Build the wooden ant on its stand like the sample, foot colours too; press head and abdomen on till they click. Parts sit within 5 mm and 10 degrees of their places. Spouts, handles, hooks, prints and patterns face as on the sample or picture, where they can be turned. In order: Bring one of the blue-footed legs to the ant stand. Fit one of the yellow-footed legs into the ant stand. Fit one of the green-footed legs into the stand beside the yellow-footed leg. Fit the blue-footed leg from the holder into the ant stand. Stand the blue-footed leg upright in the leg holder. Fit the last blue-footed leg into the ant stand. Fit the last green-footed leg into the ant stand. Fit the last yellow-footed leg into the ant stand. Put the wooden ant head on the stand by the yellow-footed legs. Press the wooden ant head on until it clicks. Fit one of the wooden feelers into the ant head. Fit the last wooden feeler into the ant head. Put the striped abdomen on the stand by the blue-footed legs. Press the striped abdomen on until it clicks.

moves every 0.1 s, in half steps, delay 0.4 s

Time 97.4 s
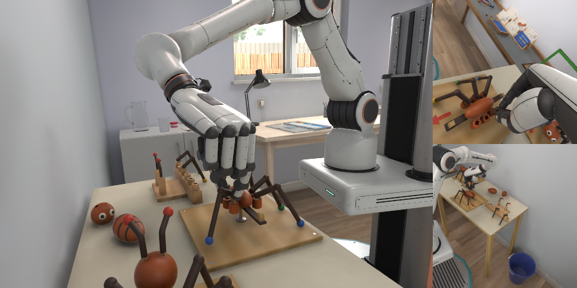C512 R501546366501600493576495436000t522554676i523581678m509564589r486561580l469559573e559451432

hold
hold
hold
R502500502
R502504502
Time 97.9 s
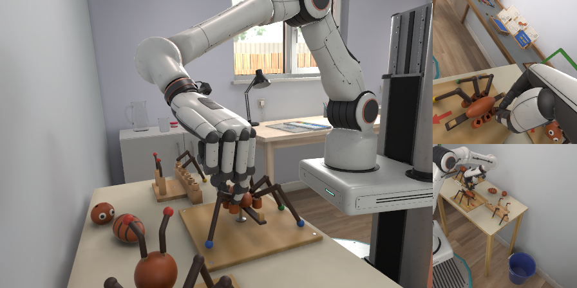C512 R501547366501600493576495436000t522554677i523580678m509564589r486561580l469559573e559451432

R502506502
R502506502
hold
hold
Rt503516495i503484494
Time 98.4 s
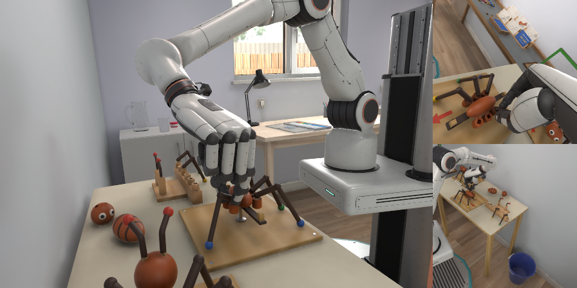C512 R501548366501600493576495436000t522554676i523580678m509564589r486561580l469559573e558451432

Rt501506498i501494498
Rt500499500i500501500
Rt500499500
Rt500498500i499501500
Rt500498500i499502500
Rt500497500i499503500
hold
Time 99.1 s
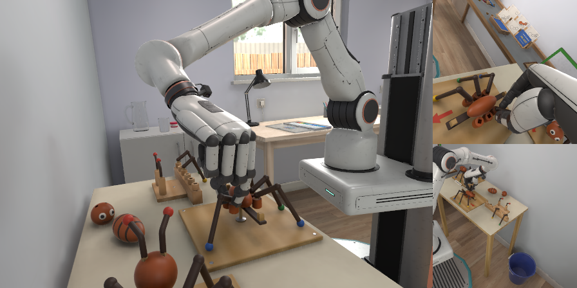C512 R501549366501600493576495436000t522553677i523582678m509564589r486561580l469559573e558451432

Rt500498500i500501500m500500503r500499502l501498503
Rm500500506r500497508l500499505
Rt500499500m500499506r500498505l500499504
Rm499498510r500496506l501498508
R502494502m499500506r500497505
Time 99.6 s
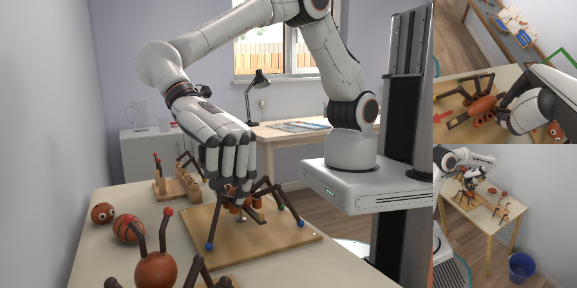C512 R501549366501600493576495436004t522550677i522585678m509564589r486561580l469559573e558451432

R502484502m499502505l501499505
R502472504t500497500i500502500m500500503r500500503
R497462516500508500500m500499504r500501502
R492456528500518500500t500498500m500499502r500501502
R490466531500528500500i499501500m500500502r500501502
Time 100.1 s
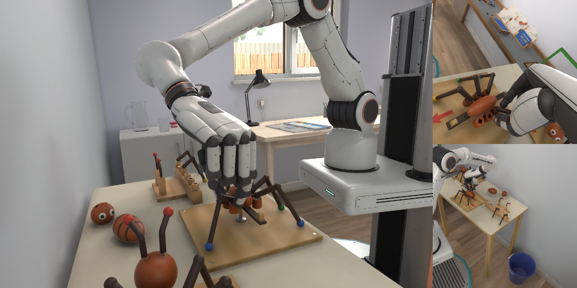C512 R501549366501600493576495436004t522548677i522585678m509562601r486556589l469556582e558451432

R490482531500534500500l500500501
R490490531500536500500
R492492532500536502500
R492492532500536502500
R492492532502538500500
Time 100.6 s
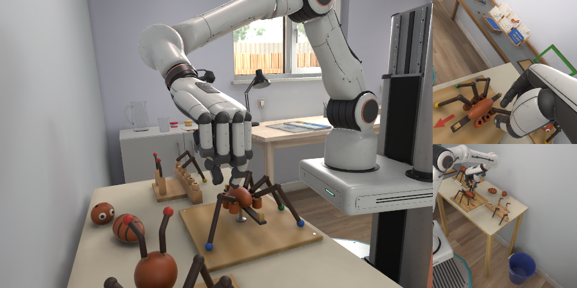C512 R500540370500600493568495427008t521546677i522587678m509562605r486557593l470556584e563447437

R492494532502538500500
R490494531500536502500
R490494531500536502500
R492494532500536500500
R492496530500536500500
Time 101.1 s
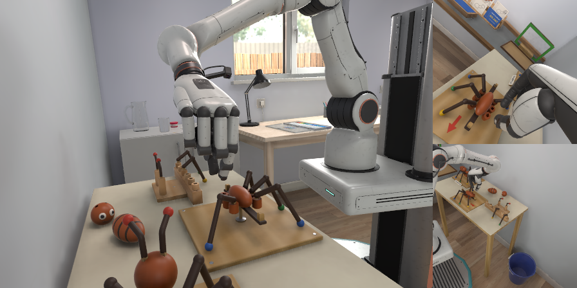C512 R497538378498600494538495408008t521546677i522587678m509562606r486557594l469556585e572441444

R490496529502536502500
R490496531502536502500
R492496532502536502500
R492496532500536500500
R490496531500536500500
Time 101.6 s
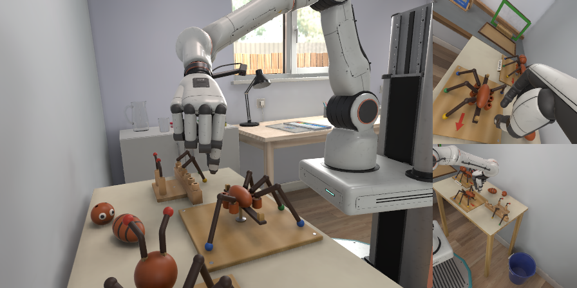C512 R494538386497600494504495400008t521546677i522587678m509562606r486557594l469556585e582438449

R490498529502536502500
R490498529502536502500
R490496529502538500500
R490496531502536500500
R490498529502536502500
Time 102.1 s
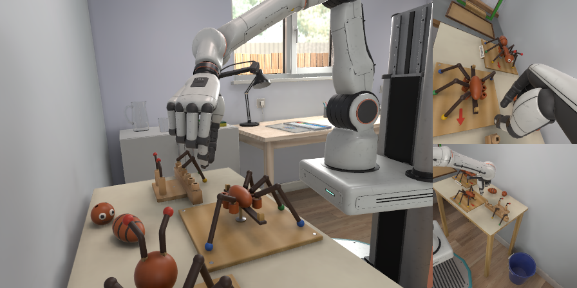C512 R491537395495600496470495405008t521546677i522587678m509562606r486557594l469556585e591435453

R490498529502536502500
R490498529502536500500
R490498529502536500500
R490498529502536500500
R490498529502536500500
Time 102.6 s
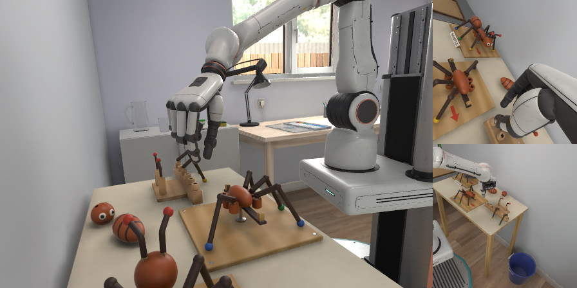C512 R487537403495600498439495421008t521546677i522587678m509562606r486557594l469556585e600434455

R490498529502536500500
R490498529502536500500
R490500529502536500500
R490500529502536500500
R490500531502536500500
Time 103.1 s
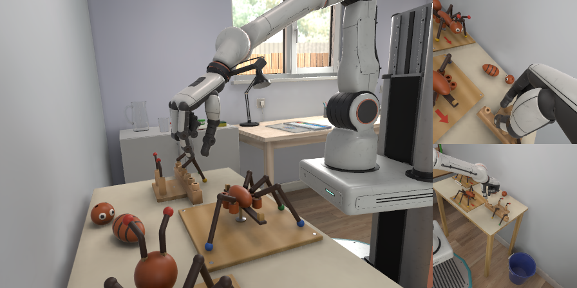C512 R484536411495600500415496447008t521546677i522587678m509562606r486557594l469556585e605434456

R490500531502536500500
R490500531502536498500
R488500529502536498500
R488502531504536500500
R490502531504536500500
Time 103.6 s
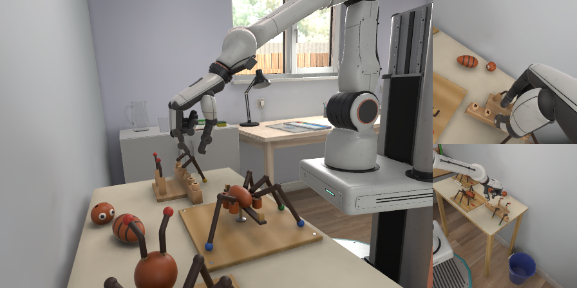C512 R481536419496600500402496479008t521546677i522587678m509562606r486557594l469556585e607434457

R490500531502536498500
R488500531502538498500
R488502531502538498500
R490502531502536500500
R490502531502536500500
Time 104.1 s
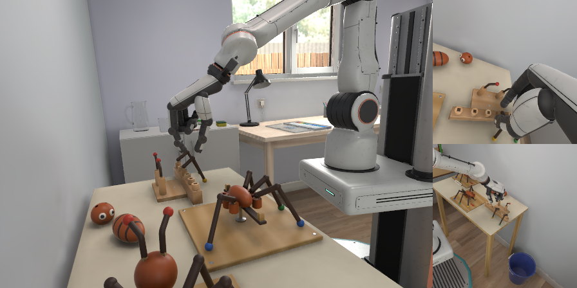C512 R478537427496600501401496514008t521546677i522587678m509562606r486557594l469556585e605434456

R490502531502538498500
R488502529502538498500
R490504529502536498500
R490504531502536498500
R488504531502538500500
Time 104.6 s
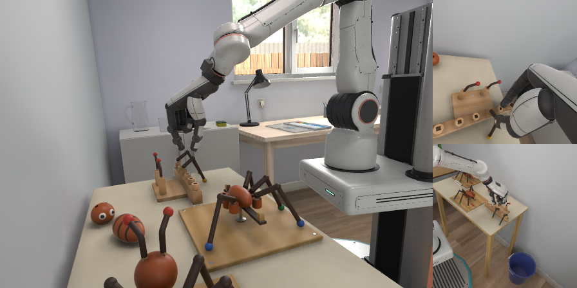C512 R475537435497600500412497547008t521546677i522587678m509562606r486557594l469556585e599435454

R490504531502538500500
R490506529502536498500
R490506529500536498500
R490508529500536500500
R490512531500536500500
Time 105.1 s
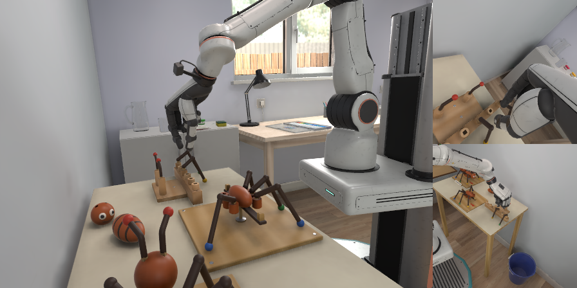C512 R472538443498600500433498575008t521546677i522587678m509562606r486557594l469556585e590436451

R490518531500530500500
R492528526502520498500
R495534516
R497532508500502500500
R502524502
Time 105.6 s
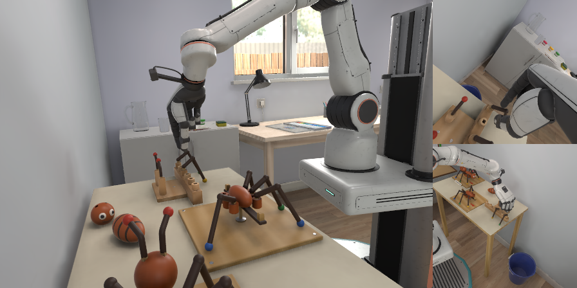C512 R469541451498600500463499593008t521546677i522587678m509562606r486557594l469556585e580438449

R504512500
hold
hold
hold
R502498502500498500500
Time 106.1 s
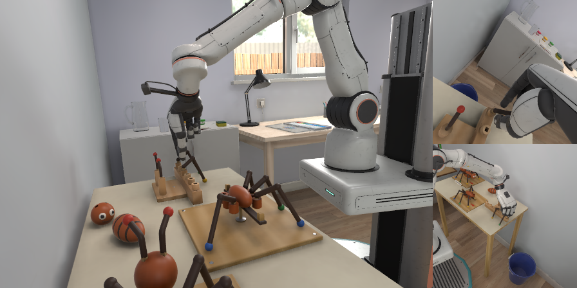C512 R468549455499600500472500596008t521546677i522587678m509562606r486557594l469556585e573441448

Rt500503500i500497500
R502500502500496502500t500503499i500497499m500500499r500500499l501500499
R502500502500496502500t500505499i501495499m500500495r500500496l501500496
Rt500504500i501496500m500499500r499500500l501500500
Rt500502501i500498501r500500502l500500501
Rt500502501i500497501
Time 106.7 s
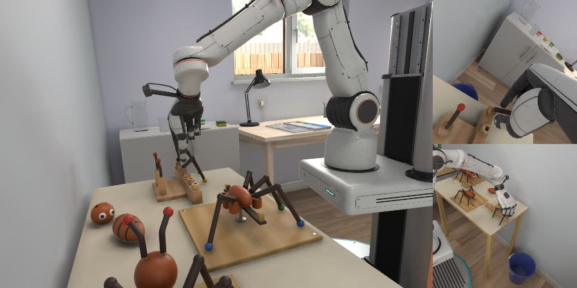C512 R468549455499600500471499596007t521546677i522587678m509562606r486557594l469556585e573440448

Rt500498500i500495500
Rt500501499i500498499
R500498500t500506498i501496498m500501498r500500498l500500499
Rt500509498m500500495r500500496l501500496
Rt500507499r500500496
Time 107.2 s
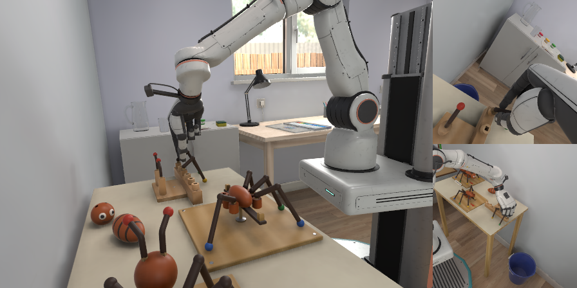C512 R468549455498600500469499595000t522551677i523582679m509561605r486557594l470556584e574440448

Rt501505499i501495499m500500495r500500496l501501496
Rm500500495r500500496l500501497
Rr500501496l500501497
Ri500495498m500501496l500501497
R502496502t501506498i501493498m500501498r499502498
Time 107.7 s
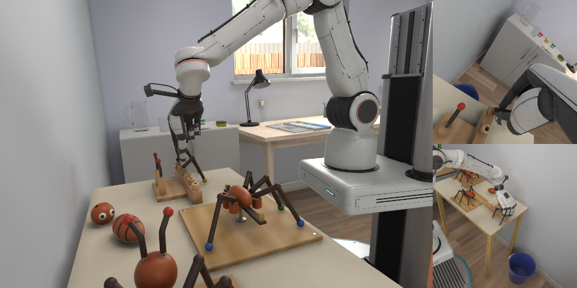C512 R468549455498600500469499595000t521552676i523581678m509562601r486557590l470556581e574440448

R502488500t501512496i501488496m500501498r499502498
R502478500500498500500t502517494i503483494m500500497r499501497l500501498
R502464498500496500500m500500496r500501497l500501497
R502454498500492500500t502517495m500501496r500501497
R505452492500480500500r500501497l500501498
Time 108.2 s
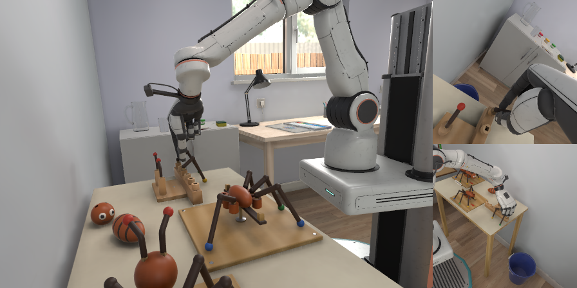C512 R468549455498600500469499595000t521552677i523580678m509563595r486558585l470558576e574440448

R505456488500470500500r500502498
R507462482500464500500
R509466479500462500500
R512470473500462502500
R512474471500464502500
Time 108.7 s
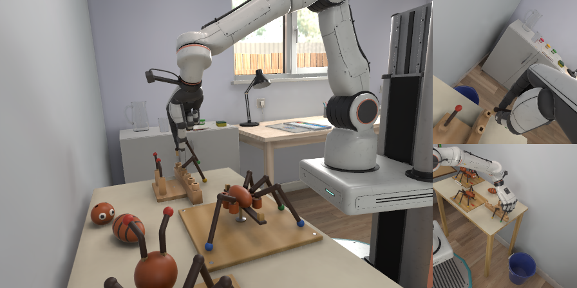C512 R468540454498600500462499592000t522553676i523579678m509564590r486560581l469559573e580438449

R514476469500464502500
R514478467500462500500
R514482465498462500500
R514486465498464502500
R514486465498464502500
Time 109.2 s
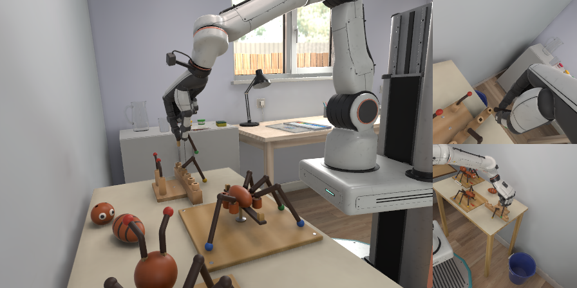C512 R470531448498600501432498574000t522553676i523579678m509564590r486561580l469560572e592435452

R514488465498464500500
R514490465498462500500
R515490463498462502500
R515492463498464502500
R515494463498464500500
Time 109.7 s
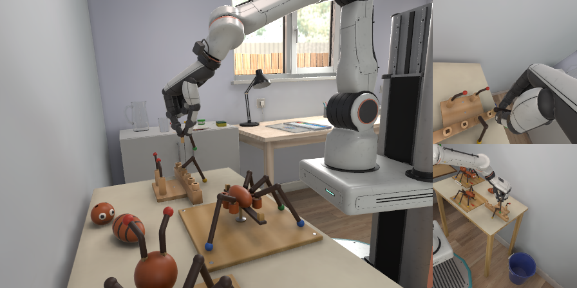C512 R474527438497600501411497546000t522553676i523579678m509564590r486561580l469560572e602434455

R515496463498462500500
R515496463496462500500
R515496463496464500500
R515498463496464500500
R515498463496462500500
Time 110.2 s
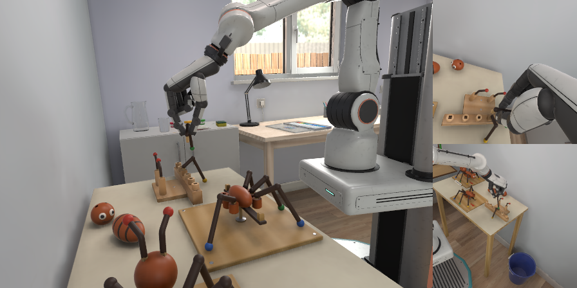C512 R478525427497600501401497512000t522553676i523579678m509564590r486561580l469560572e609434457

R515498463498462500500
R515498463498464500500
R515500463496464500500
R515502463496464498500t503517494m500500499r499500499
R515502461496462498500
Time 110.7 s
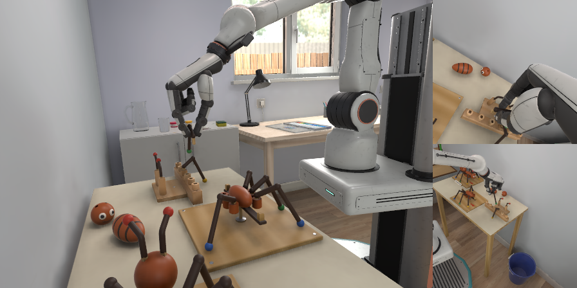C512 R482524417497600500403497476000t522553676i523579678m509564590r486561580l469560572e610435458

R515502461496462498500
R515500463496464500500
R515502463496464500500
R515502461496462498500
R515504461498462498500
